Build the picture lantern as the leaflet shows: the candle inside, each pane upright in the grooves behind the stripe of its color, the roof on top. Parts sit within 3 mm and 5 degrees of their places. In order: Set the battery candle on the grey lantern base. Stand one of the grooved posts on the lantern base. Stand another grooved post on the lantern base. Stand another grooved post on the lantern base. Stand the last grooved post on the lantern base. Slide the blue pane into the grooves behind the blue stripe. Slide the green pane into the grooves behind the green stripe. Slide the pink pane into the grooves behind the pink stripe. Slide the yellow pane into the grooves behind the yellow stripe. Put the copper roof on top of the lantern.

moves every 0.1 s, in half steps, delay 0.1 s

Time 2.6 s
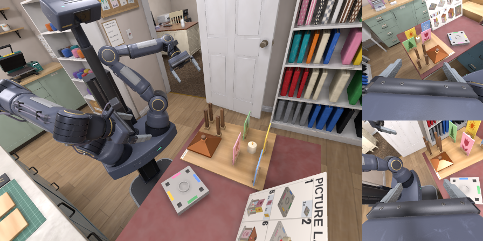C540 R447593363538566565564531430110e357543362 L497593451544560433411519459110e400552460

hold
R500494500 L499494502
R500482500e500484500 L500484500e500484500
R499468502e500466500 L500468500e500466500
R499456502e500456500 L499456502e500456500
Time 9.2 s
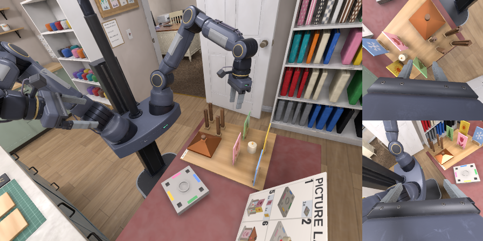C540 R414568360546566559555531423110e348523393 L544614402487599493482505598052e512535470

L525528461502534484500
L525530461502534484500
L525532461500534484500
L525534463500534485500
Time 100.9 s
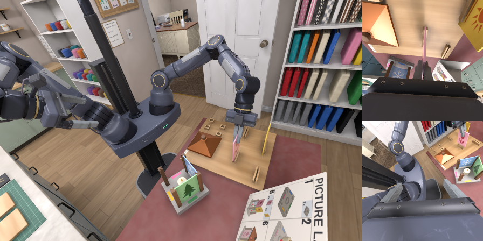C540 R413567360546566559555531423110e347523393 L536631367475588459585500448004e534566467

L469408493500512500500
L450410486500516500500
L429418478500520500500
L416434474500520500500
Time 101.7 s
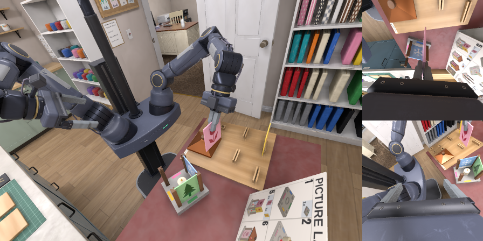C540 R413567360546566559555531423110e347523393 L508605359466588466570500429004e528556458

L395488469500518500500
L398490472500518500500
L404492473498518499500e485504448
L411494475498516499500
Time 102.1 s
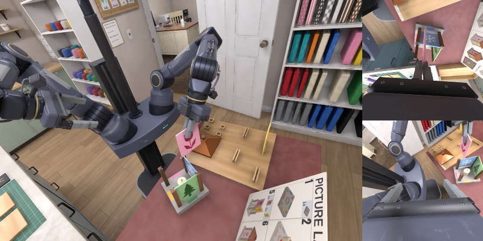C540 R413567360546566559555531423110e347523393 L486602352462588472559500419004e523553447

L425496479499512502500
L436498482499508502500
L454506487
L472514494
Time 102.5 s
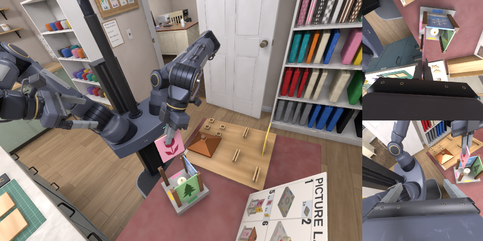C540 R413568360546566559555531423110e347523393 L470602348459588475553500415004e520554437

L486518498500502500500
L496514501
hold
L501500504
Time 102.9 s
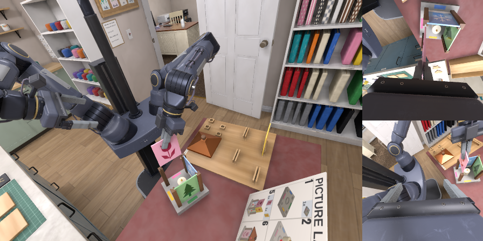C540 R413568360546566559555531423110e347523393 L467606347459588475552500414004e519555435

hold
hold
L499498502
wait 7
L499502502
L499506502
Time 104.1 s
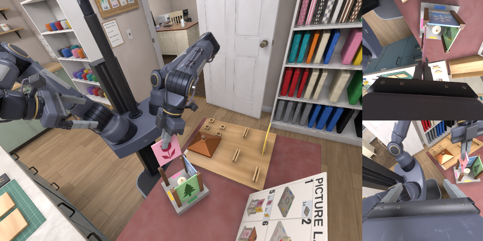C540 R413567360546566559555531423110e347523393 L467606347459588475552500414004e519555435

L499508502
L501508504
L501508504
L499508502
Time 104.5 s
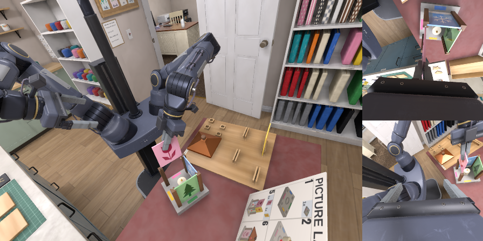C540 R413567360546566559555531423110e347523393 L468608347459588475552500415004e519556435

L499506502
L499506504
L499506504
L499506502
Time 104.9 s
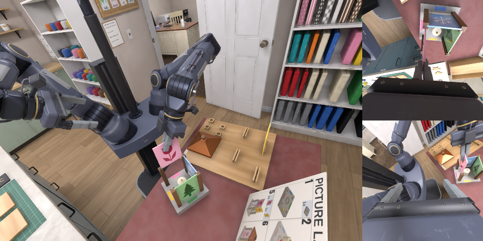C540 R413567360546566559555531423110e347523393 L467610347459588475552500414004e520556435

L499504502
hold
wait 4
L501498504
hold
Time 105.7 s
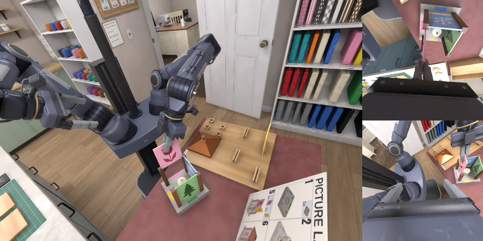C540 R413567360546566559555531423110e347523393 L467611347459588475552500414004e520556435

hold
hold
L499504502
L499510502
L499520502
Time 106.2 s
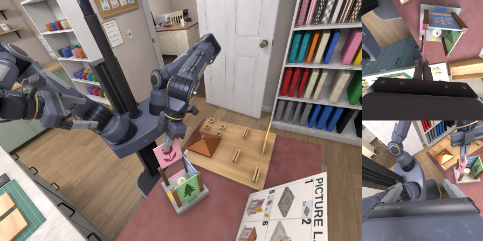C540 R413567360546566559555531423110e347523393 L468611347459588475552500415004e520557435

L499532504
L499544504
L499550502e512526495
L501554502e512528493
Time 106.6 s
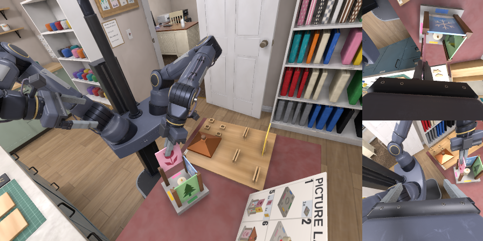C540 R413567360546566559555531423110e347523393 L467618347459588475552500414004e521559434

L501554504e510524493
L499550504e508522492
L499544502e506520493
L499538502e504518493
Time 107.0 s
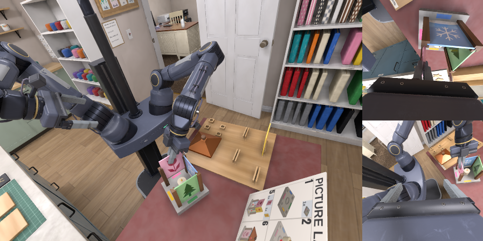C540 R413567360546566559555531423110e347522393 L468630347459588475552500414004e523564432

L499530502e504514495
L499522502e503510497
L499514504e502508499
L501508504
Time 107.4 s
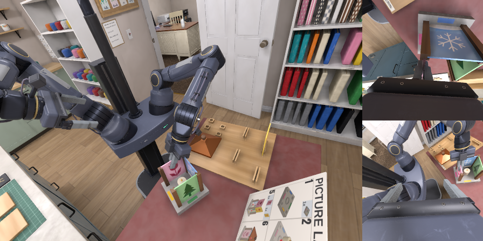C540 R413567360546566559555531423110e347523393 L468638347459588475552500415004e524568431

hold
L499500502
hold
hold
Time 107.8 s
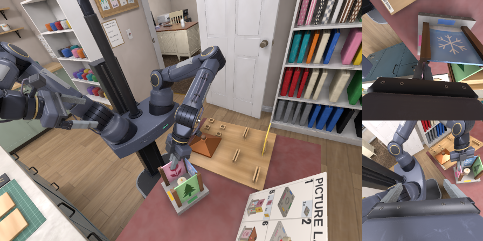C540 R413567360546566559555531423110e347523393 L468638347459588475552500415004e524568431

hold
L499500502500500500519
hold
hold
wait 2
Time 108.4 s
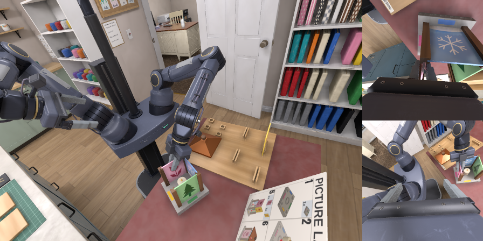C540 R413568360546566559555531423110e347523393 L468639347459588475552500415023e524568431

hold
L501492504
L501484504
L505468505
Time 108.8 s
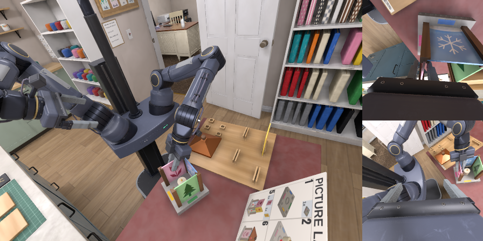C540 R413568360546566559555531423110e347523393 L468638347459588475552500415023e524568431

L509450507
L514442510
L522446512498498499500
L539462517500496500500
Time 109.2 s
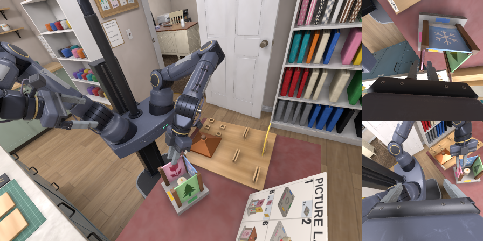C540 R413567360546566559555531423110e347523393 L470628348459588475552500415023e524564434

L560478523500494500500
L581492529499492502500e525508551
L593500532499488502500e528514558
L599504534500486500500e523510558
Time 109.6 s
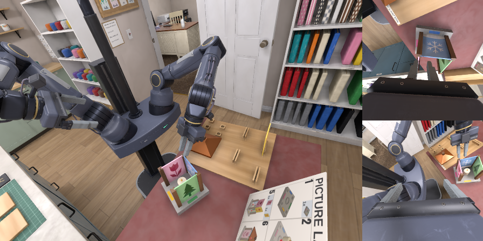C540 R413568360546566559555531423110e347523393 L487624354460587472558500418023e529563446

L602502535500484500500e519508557
L601502532500484500500
L603504533500484500500
L600504534500486500500
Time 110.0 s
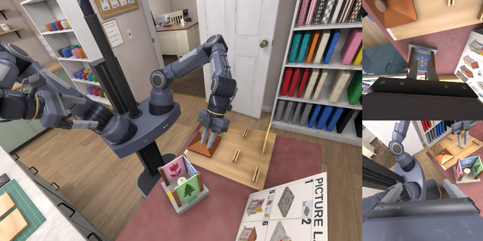C540 R413567360546566559555531423110e347523393 L510625360464587467567500426023e532564458

L600504534498486499500
L600502534498484499500
L599502532499484502500e510522530
L603502533500484500500
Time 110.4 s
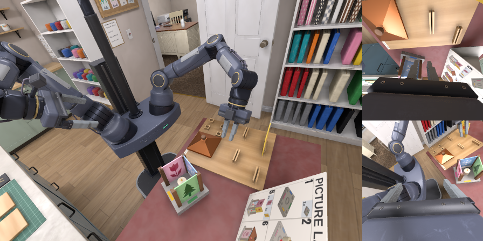C540 R413567360546566559555531423110e347523393 L529625366467587463574499433023e534566464

L601504532500484500500
L600504534500484500500
L599504532500486500500
L595502531500486500500
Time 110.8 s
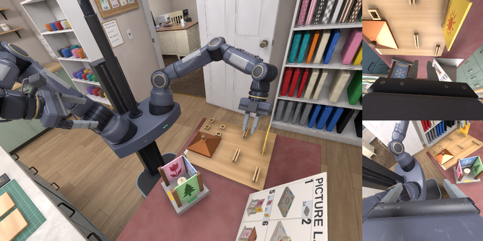C540 R414567360546566559555531423110e347523393 L552626373471586459581500442023e535570468

L586502528498488499500
L570506524498492499500
L551512516
L533516509501498498500
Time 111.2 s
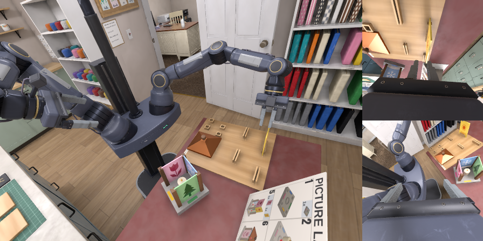C540 R414567360546566559555531423110e347523393 L569628378473586456585500448023e537575466

L514516502
L502510499
L500504500
hold
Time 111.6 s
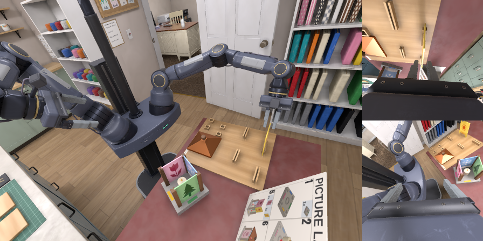C540 R414567360546566559555531423110e347523393 L573631379474586456586500449023e538577464

hold
hold
hold
L496498499
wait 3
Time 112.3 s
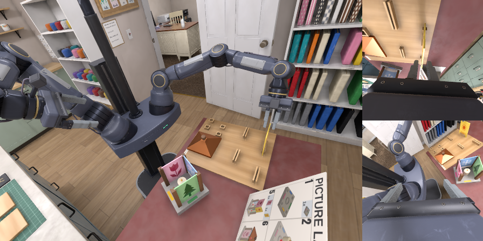C540 R414567360546566559555531423110e347523393 L573631378474586456586499449023e538577464

L498504499
L496514499e505514497
L493528494e507526498
L493538494e507526496
L493538494e506520493
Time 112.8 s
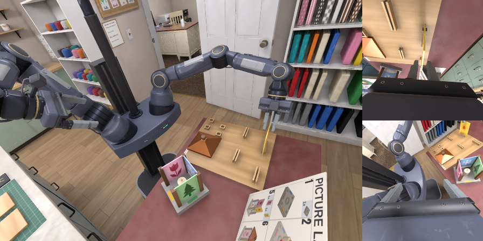C540 R414567360546566559555531423110e347523393 L572635377474586456586500449023e538581464

L493532494500500500500e502512494
L495518496e502508494
L496506499500500500478
L498502501
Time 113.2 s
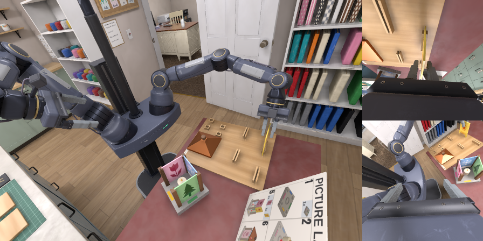C540 R414567360546566559555531423110e347523393 L571641376474586456586500448023e539583464

L498502499
hold
L499500502
hold
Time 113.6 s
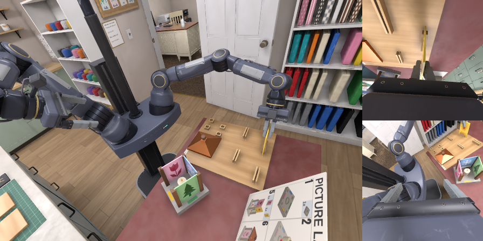C540 R414567360546566559555531423110e347523393 L571642376474586456586500449004e539584463

L498498501
L498492501
L498482501
L498462501
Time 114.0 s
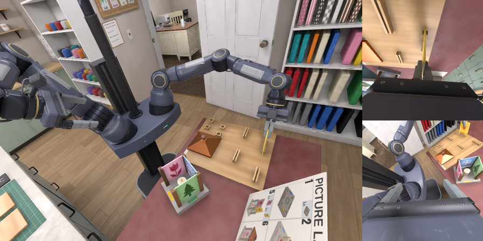C540 R414567360546566559555531423110e347523393 L571641376474586456586500449004e539583464

L496446499
L487434494500498500500
L472428488500494500500
L450432478500488500500
